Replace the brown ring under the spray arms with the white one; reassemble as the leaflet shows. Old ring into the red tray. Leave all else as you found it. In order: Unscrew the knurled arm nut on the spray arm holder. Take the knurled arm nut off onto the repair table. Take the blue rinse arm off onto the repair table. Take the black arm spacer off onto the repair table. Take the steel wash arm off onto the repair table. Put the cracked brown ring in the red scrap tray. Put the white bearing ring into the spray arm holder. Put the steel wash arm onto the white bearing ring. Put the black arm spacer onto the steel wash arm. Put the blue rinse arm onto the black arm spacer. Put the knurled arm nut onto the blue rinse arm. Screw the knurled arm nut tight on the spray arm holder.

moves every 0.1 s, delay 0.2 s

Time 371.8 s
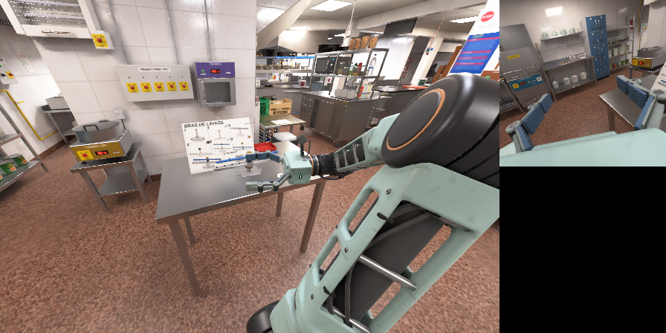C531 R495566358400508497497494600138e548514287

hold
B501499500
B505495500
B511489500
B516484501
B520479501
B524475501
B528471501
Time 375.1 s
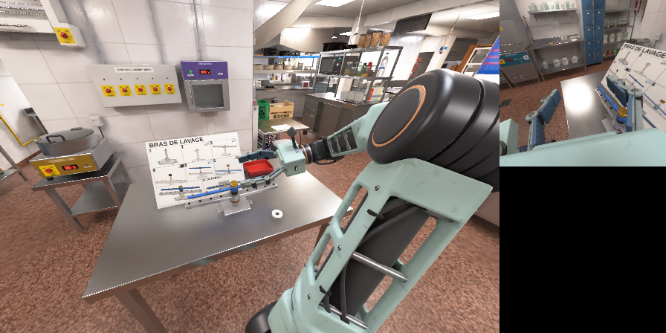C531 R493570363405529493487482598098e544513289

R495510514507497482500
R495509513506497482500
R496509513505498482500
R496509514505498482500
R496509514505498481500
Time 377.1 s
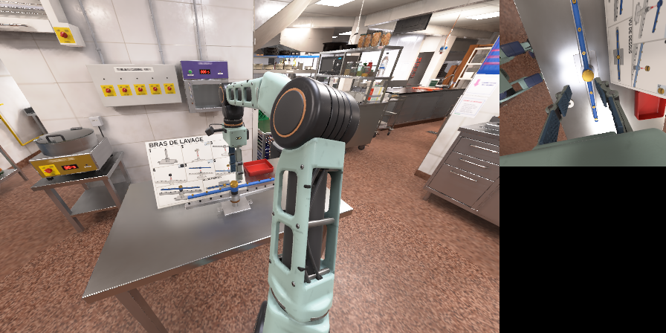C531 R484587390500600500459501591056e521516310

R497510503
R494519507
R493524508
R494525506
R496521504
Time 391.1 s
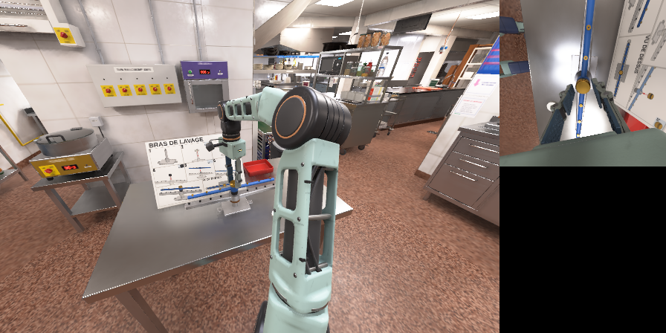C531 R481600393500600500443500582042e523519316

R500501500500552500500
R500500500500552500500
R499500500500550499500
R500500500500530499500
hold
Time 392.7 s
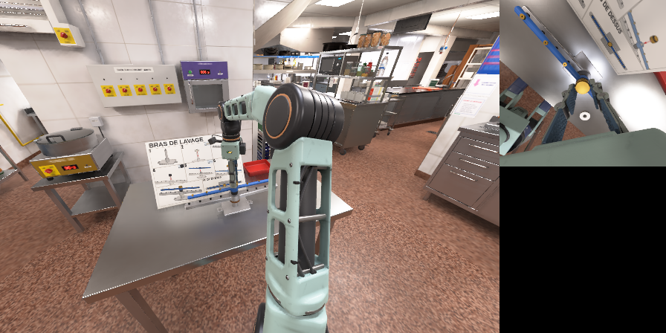C531 R481601393500600500497500600031e519518314

R500499499499448501500e512505505
R500499499499447501500
R500499499499448501500
R500499499499447501500e513507507
R500498499499448501500
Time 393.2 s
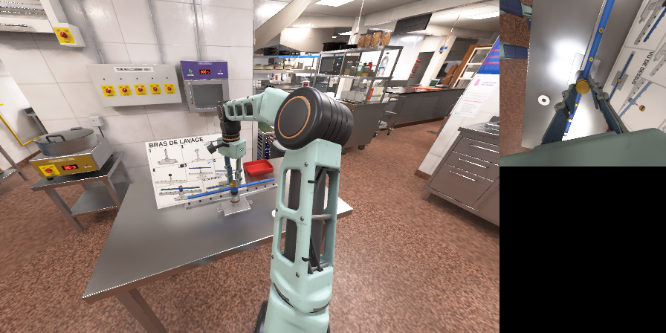C531 R481600393500600500414500552031e525520317

R501498499499448501500e514508508
R501498498499447501500
R501498499499447501500e515509508
R501498499499447501500
R501498499499448501500e515512510
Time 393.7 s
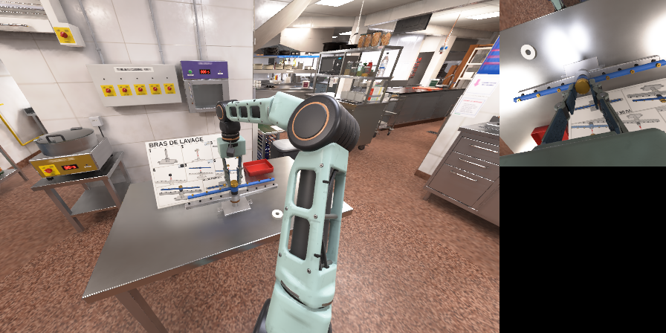C531 R481600393500600500410501456031e531523320

R501498499499448501500
R502498499499448501500
R502498500499447501500e513515512
R501497500498447500500
R501497500499448500500e510517513
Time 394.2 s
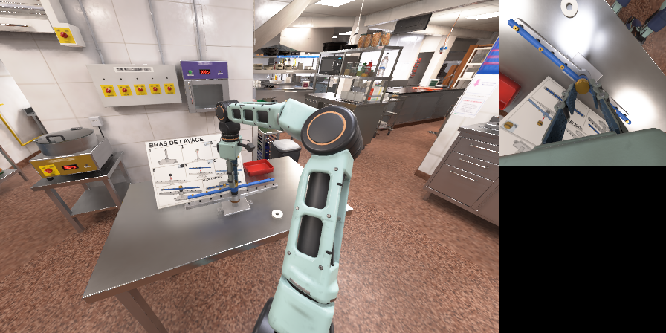C531 R481600393500600501488501401031e539529325

R501497500499448500500
R501497501499448501500
R501497501499447501500e508516512
R500497501500447500500
R500497501500448500500e505516511
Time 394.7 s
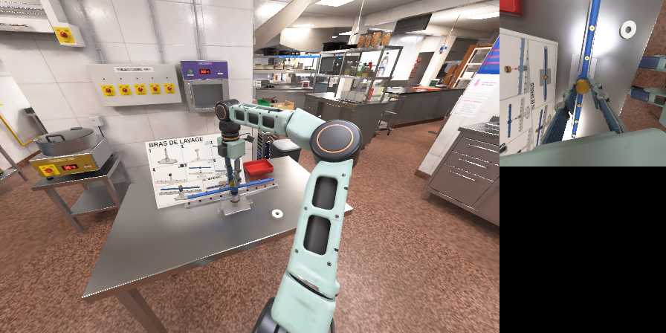C531 R481600392500600500577500436031e545537331

R500497501500448501500
R500496501500451501500
R499497501500470501500
R499497501500489501500
hold
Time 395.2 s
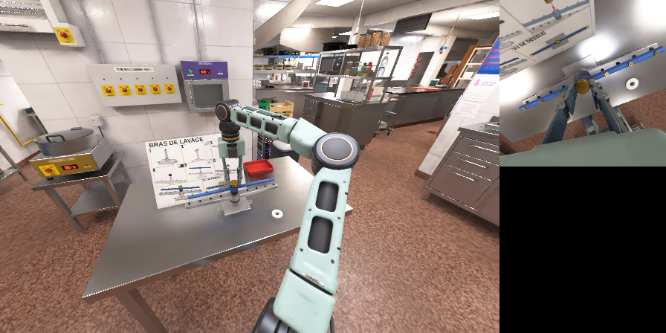C531 R481600392500600500596500528031e548546337

hold
R499497501501505500511
R499497501501512500500e499498499
R499497501501528500500
R500500500500544500500
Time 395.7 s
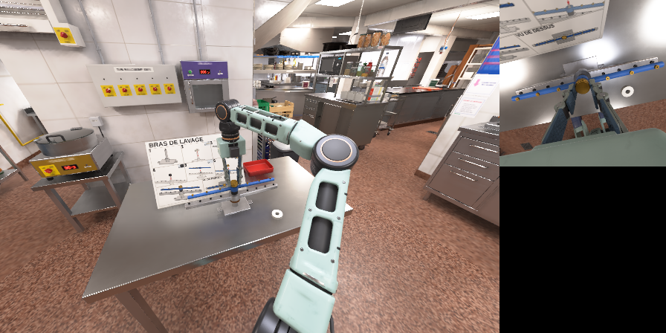C531 R481600392501600500594499535031e548546337

R500500500500552500500e495485491
R500501500500553500500
R500501500501553500500
R500500500501552499500e493485489
R500500500500553499500
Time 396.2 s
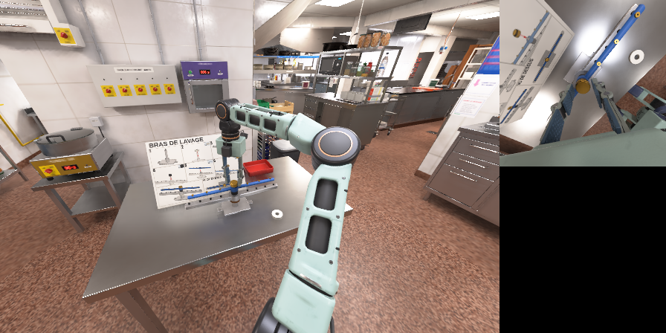C531 R481600393500600499591500459042e545540333

R500500500500552500500
R500500500501553500500e491486489
R501500500501553499500
R500501500500552499500
R500500500500553500500e488488490
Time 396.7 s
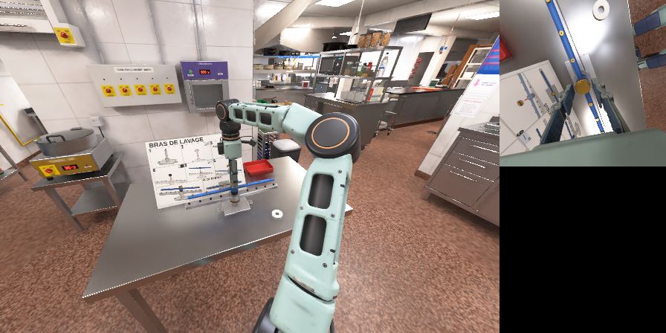C531 R481600393500600500515500401042e540532328

R500500500501554500500
R501500500501552499500e489489491
R499499500500553499500
R500500500500553500500
R500500500501552500500e488492492
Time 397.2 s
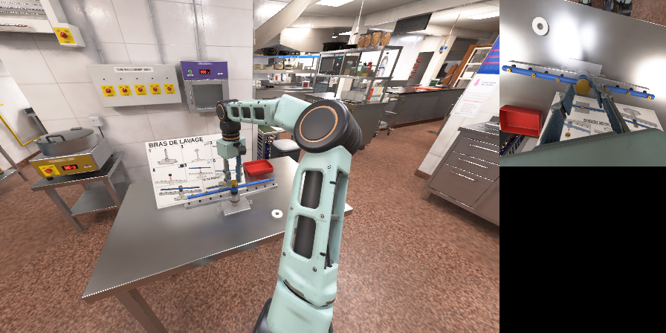C531 R481600393500600500425500434042e534525322

R501500500501553499500
R501501500500552499500
R499500500500552500500
R500500500501552500500e491495495
R501500500501548499500
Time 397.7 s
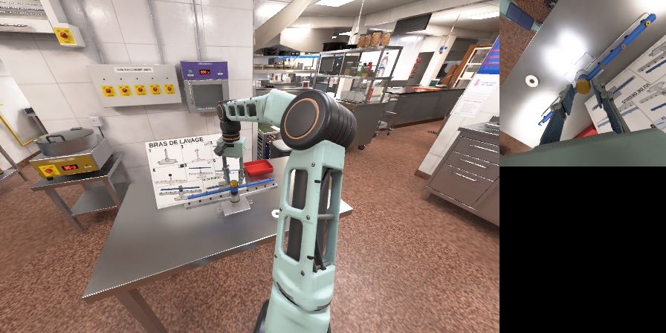C531 R481600393500600500404500527042e526521318

R500500500500530500500
R499500500500511500500
hold
hold
R500500500500496500460
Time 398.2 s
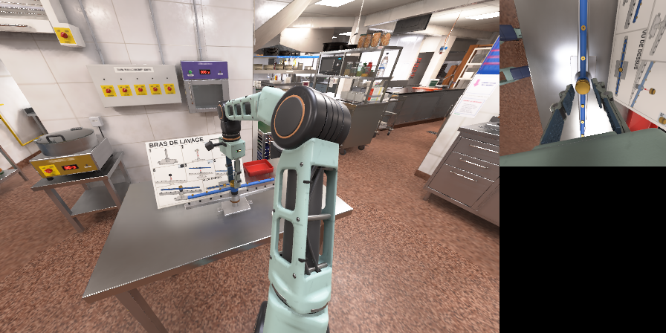C531 R481600393500600500442500581042e522519316

R500500500500489500460
R500500500500473500460
R501500500499457500466e510505505
R501500500499450501500
R501499500499449501500
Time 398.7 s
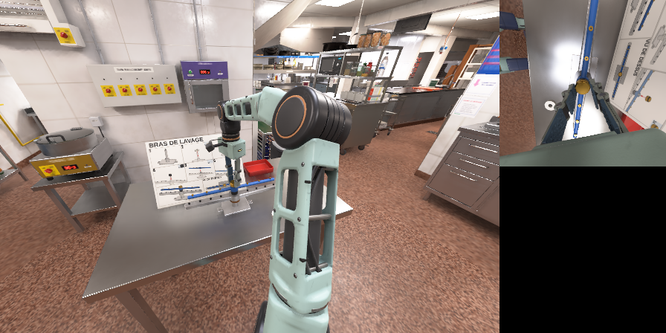C531 R481600393500600500426500567031e523519316

R501499499500450500500e513506507
R501499499500448501500
R501499499499449501500
R501499499499449500500e513510509
R501498499499449501500
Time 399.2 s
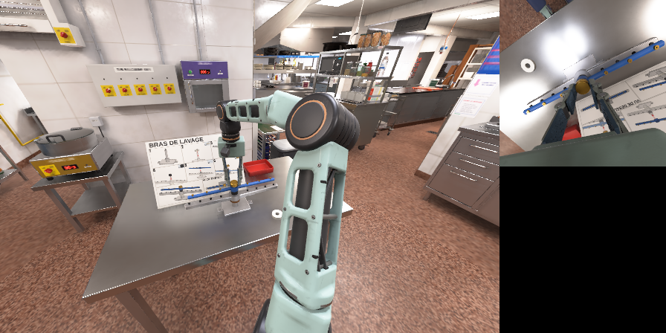C531 R481600393500600500402500478030e530523319

R501498499499449501500
R501498499499449500500e513512510
R501498499499450500500
R501498500499449501500
R501497500499448501500e512515512
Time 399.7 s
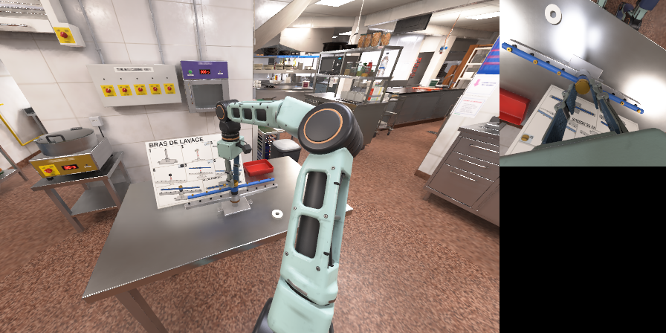C531 R481600393500600501462501407030e537528324

R501497500499448500500
R501497500499449500500
R500497500499449500500e508516512
R500497500499453500500
R500497500499471500500
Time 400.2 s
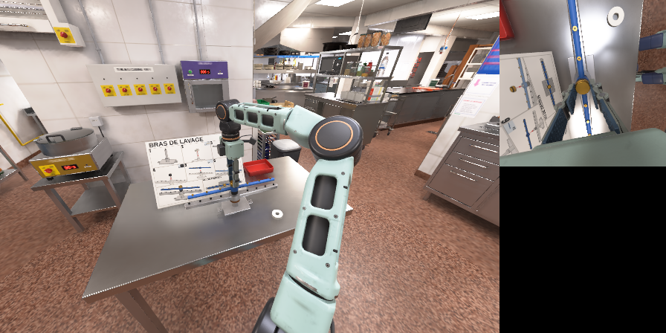C531 R481600392500600501555501417030e543535329

R500500500500490500500
hold
hold
R503491495500501500500
R508484488500502500500
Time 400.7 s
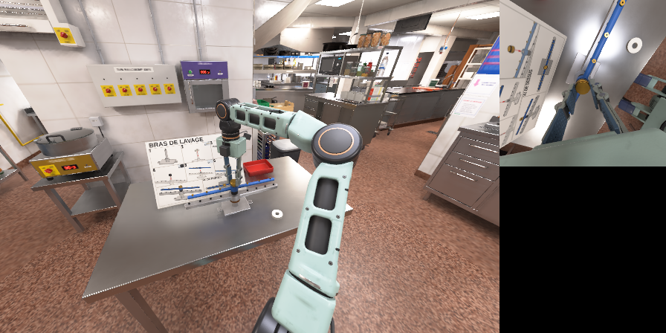C531 R481599393500600500587500450030e545539332

R519492475499503500500e519491480
R525507465499505500500e531492471
R528516461499506500500e534493467
R528520461499505500500e532495467
R525525465499505500500e528500471
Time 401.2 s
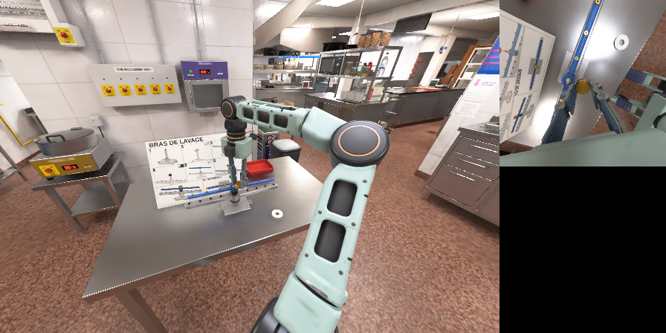C531 R487596385500600500585500447030e553535323

R521531470499504500500
R516537478499503500500
R511540485499502500500
R506541491
R503536495
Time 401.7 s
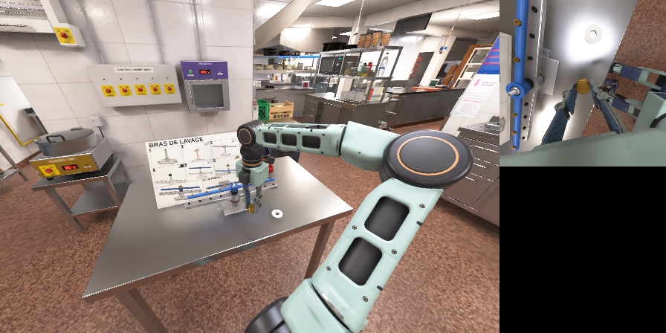C531 R500610367500600501579500439030e568535309

R501528498
R500518500
R500509500
hold
R500501500
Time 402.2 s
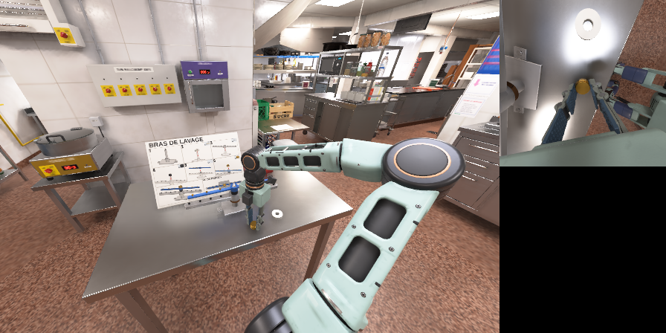C531 R503630363500600500579500438030e570539311

hold
R500501500500500500525
hold
hold
hold
hold
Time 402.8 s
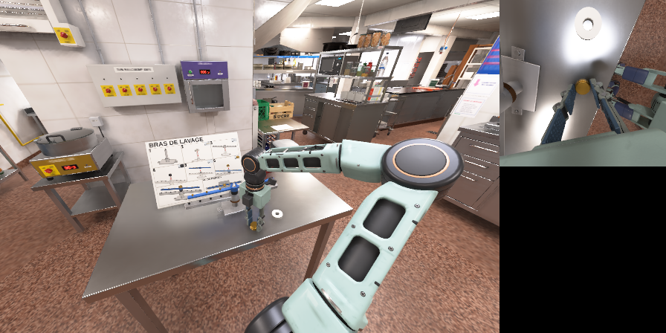C531 R503631363500600500579500438041e570539311

hold
R500497500
R499486502501501500500e499497497
R497473504502501499500e495492495
R492463512505503495500e483482497
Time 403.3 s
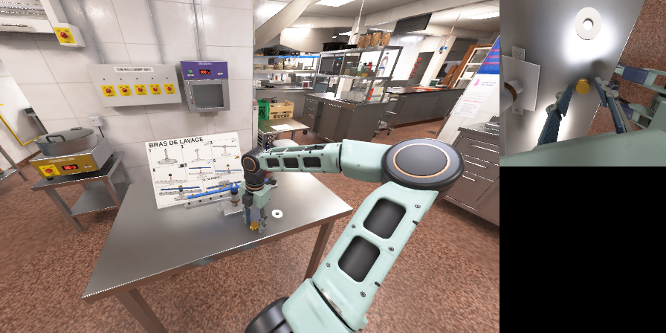C531 R503630363500600500579500438056e570539311

R485459520508505492500
R480458525510506490500
R479459527511506489500
R479460528512506489500
R479460529512506489500
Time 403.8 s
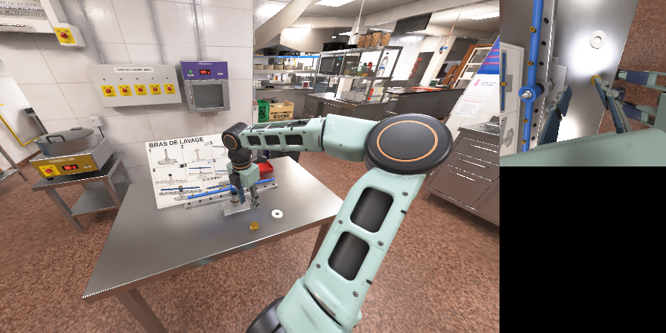C531 R495609373513598513573500432056e558529310

R479461529511506488500
R479468528511506488500e456496516
R480489525510505489500
R485514520508504491500
R491531513506503494500
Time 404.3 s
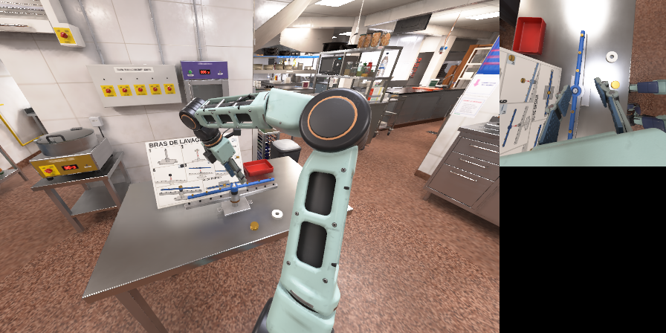C531 R484589388535589529565500424056e533520315

R497536505
R500532501e501509512
R500522500500499500500
R500510500
R500503499
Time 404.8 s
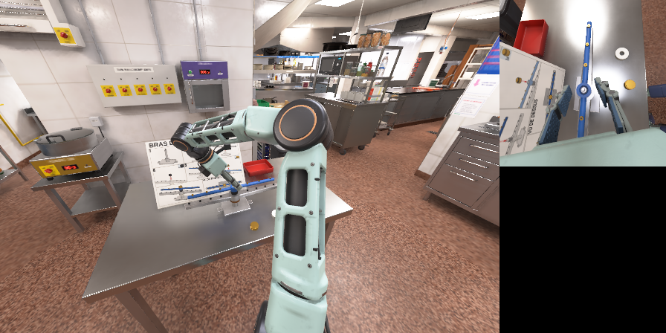C531 R480605392543584533562500421056e524526325

hold
hold
R500500500500500500460
R500500500500500500460
R500500500500500500460
R500500500500500500460
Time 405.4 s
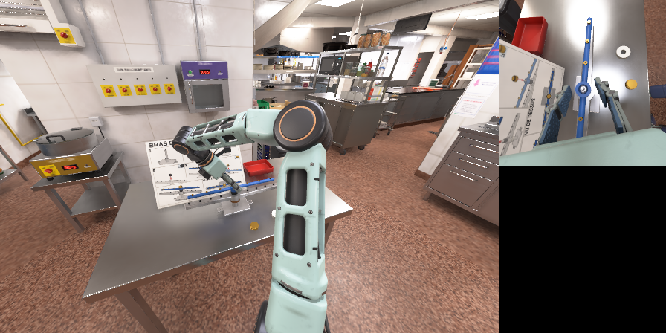C531 R480606392543584534562500422053e525526326

R500500500500500500467
hold
R500498500
R500487500
R499475499
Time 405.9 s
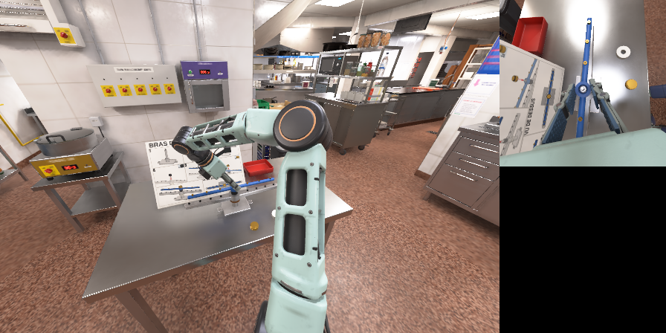C531 R480606392543584534562500422032e525526326

R498468495
R496470490500498500500e501490486
R493490477500495500500e504490485
R490511466500493500500e504489483
R488525462500493499500e501491485
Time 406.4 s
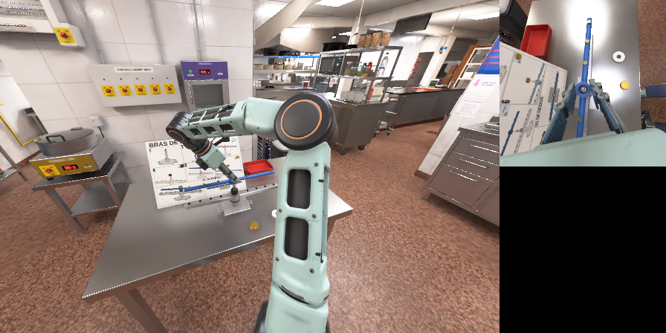C531 R479594390542584534563500423032e525522321

R487531462500493500500e499494490
R487533462499493501500e498496493
R488533462499493501500e497498497
R488533465499493500500
R489534468499493500500
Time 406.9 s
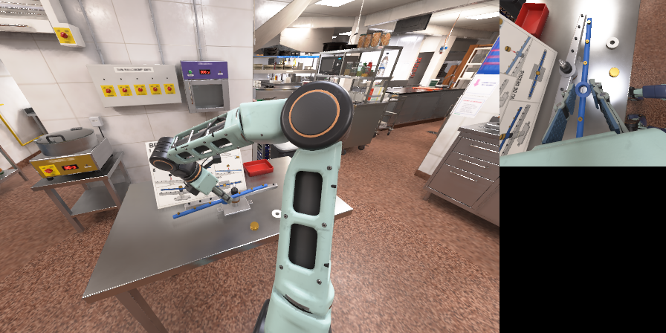C531 R474605372538583540572500431032e525518313

R492534475499495501500
R494534483499497501500
R497528491
R499519497
R500509500
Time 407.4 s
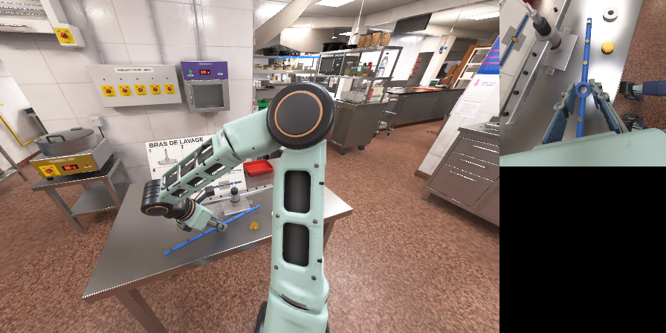C531 R468625355533584544580500440032e519519317

hold
R500500500
Re502502503
hold
hold
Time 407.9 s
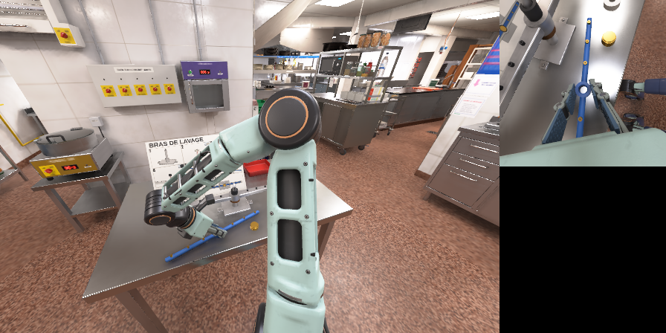C531 R468631354532584543580500440032e517521320

R500500500500500500520
hold
hold
hold
hold
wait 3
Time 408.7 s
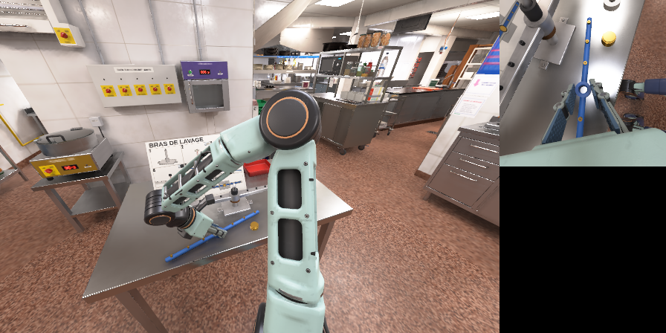C531 R468631354532584543580500440037e517521320

R500498500
R500488501500499500500
R502477505500498500500
R506470516500495500500e521491481
R510469528499491500500e529495484
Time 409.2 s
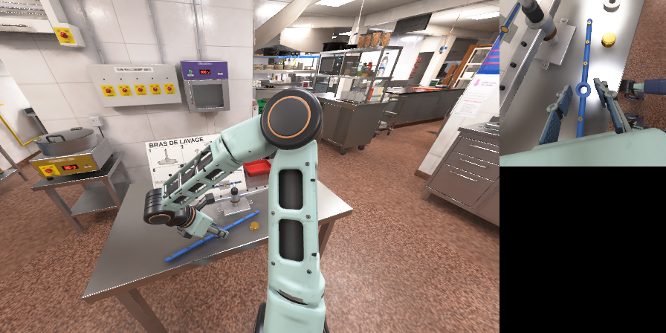C531 R468629354532584543580500440052e518520319

R513471536499488500500e534499489
R513474539499487501500e534504494
R514476540499487500500e533507498
R514477540500487500500e531510501
R514479540500486500500
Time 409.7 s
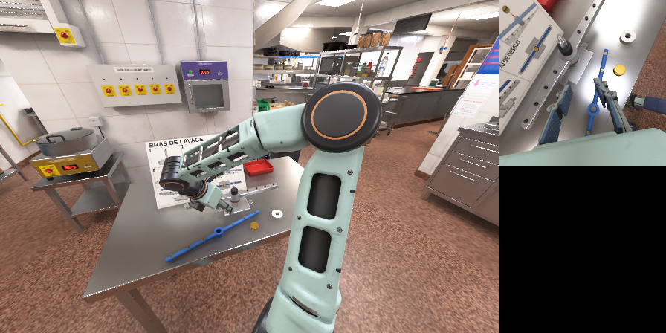C531 R472614367525585547588500453052e534518311

R514484539500487500500
R510500530500490500500
R506515519501493500500
R502519509
R501516502
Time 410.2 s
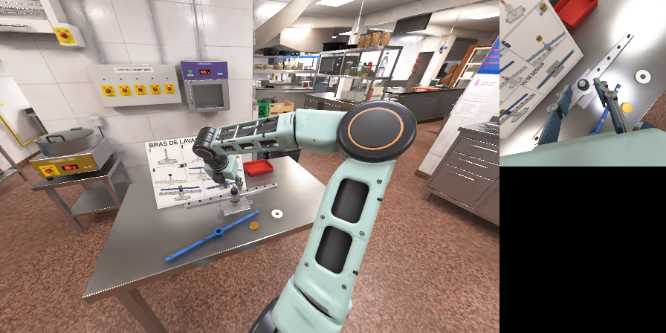C531 R479603388512586550597500476052e548525314

R500509499
R500503500
hold
hold
R500500500500500500460
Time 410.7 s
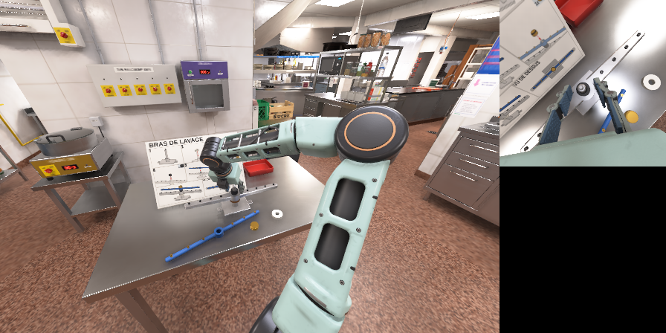C531 R481611392510585551598500480052e549527316

R500500500500500500460
R500500500500500500460
R500500500500500500460
R500500500500500500468
hold
hold
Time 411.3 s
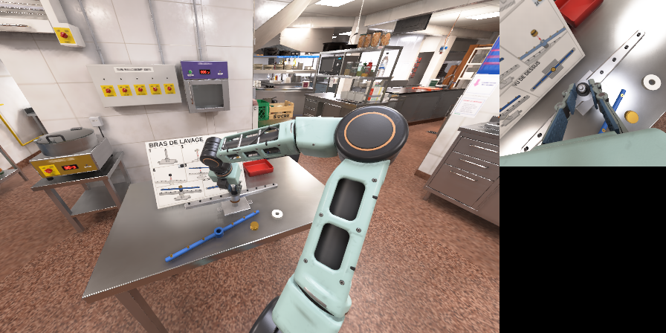C531 R481611392510585551598500480029e549527316

hold
R500498500
R500488500e503500498
R500476500
R500469500
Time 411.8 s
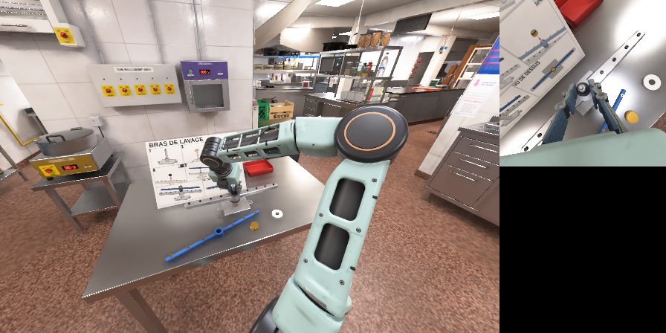C531 R481611392510585551598500480028e549527316

R498469498
R489481491500497500500
R477495482500494500500
R470510476500492499500e493498504
R468520474500491500500
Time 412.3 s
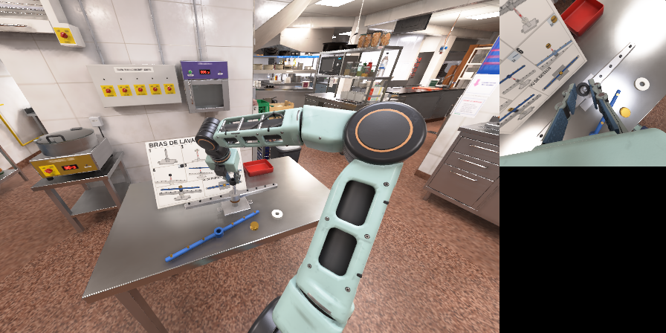C531 R479597390509585551598500482028e549525312

R468525473499491501500
R467526472499490500500
R467525473500490500500
R467526473500491501500
R469527473499491501500e480502512
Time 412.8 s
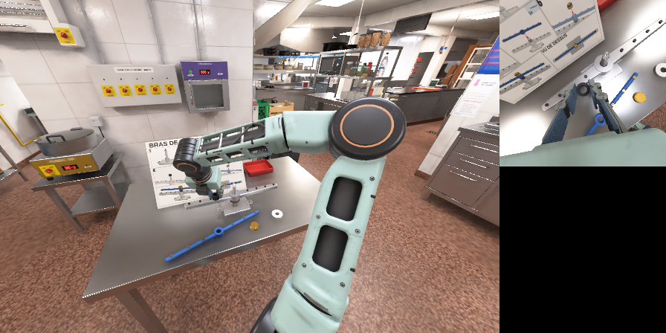C531 R464606377502585552600500496028e542523315

R472528476499492500500e479504514
R479530482499494501500e480505515
R486530488500496501500e483506514
R493525494
R498517498
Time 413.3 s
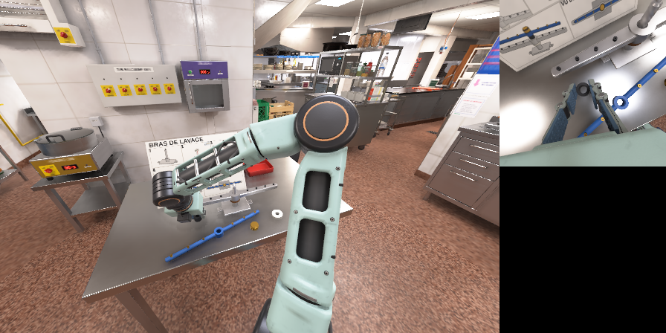C531 R447622363494585552599499513028e530524321

R500509500499499500500
hold
R501500500
hold
hold
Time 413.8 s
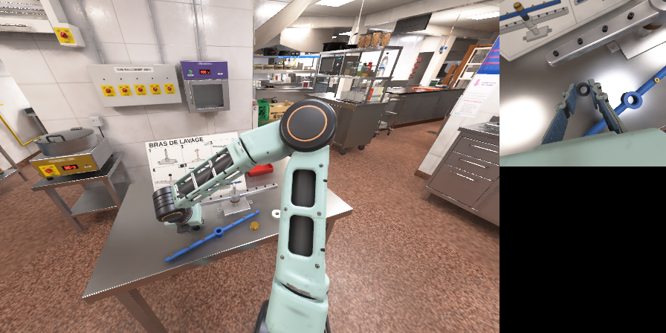C531 R445630361492586551599500516028e526526325

hold
R500500500500500500540
R500500500500500500540
R500500500500500500540
R500500500500500500533
hold
